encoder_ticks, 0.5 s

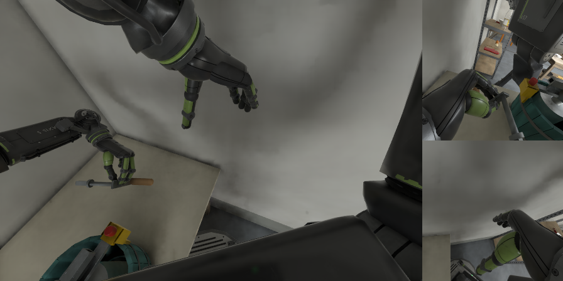R joints 144 12 -100 109 -54 112 -25, 313 -69 1241, 0 0 -100, 34 -94 0, 96, tips 15 -12 123, 21 106 124, 4 106 125, -13 107 122, -28 104 102. L joints 84 43 -109 74 -33 99 124, 346 222 982, -81 11 -58, 14 99 -1, 1, tips 15 -37 124, 24 -52 126, 6 -53 125, -10 -43 56, -22 -42 51. Torso joints 472. Base. Camera 97 -15 1434, 60 -13 -79, -22 -98 0
3683,2185,908,3292,1433,3324,1765,96,15,-12,123,21,106,124,4,106,125,-13,107,122,-28,104,102,3009,2539,804,2889,1677,3170,3462,1,15,-37,124,24,-52,126,6,-53,125,-10,-43,56,-22,-42,51,472,0,0,2048

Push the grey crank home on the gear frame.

3683,2186,908,3293,1433,3324,1765,96,15,-12,123,21,106,124,4,106,125,-13,107,122,-28,104,102,2996,2716,820,3063,1829,2991,3655,0,17,-51,119,22,-44,122,5,-47,122,-10,-43,56,-21,-41,52,472,0,0,2048
